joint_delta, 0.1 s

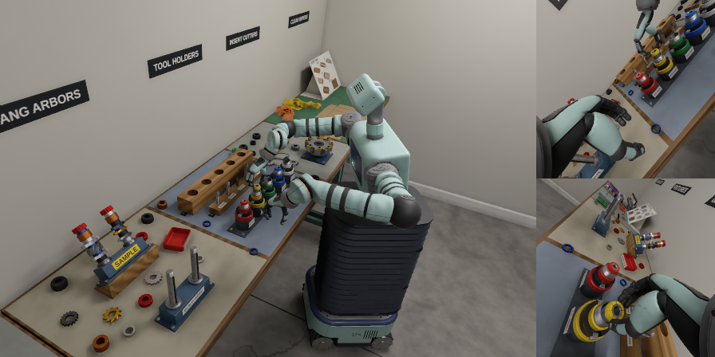R joints 85 31 -54 101 82 -100 80, 534 42 150, 0 0 -100, 87 50 0, 27, tips 13 18 104, 21 58 106, 6 57 105. L joints 89 107 -73 117 126 -57 9, 475 329 202, 0 -1 -100, -81 59 0, 40, tips 13 -13 105, 20 -66 105, 5 -66 106. Torso joints 183. Base. Camera 590 1303 1002, -7 -84 -55, -100 4 6

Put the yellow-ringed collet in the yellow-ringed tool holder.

R505539516517533487503504t500498500i500504500m500504500 L500499500500499499502499t500500500i500500500m500500500
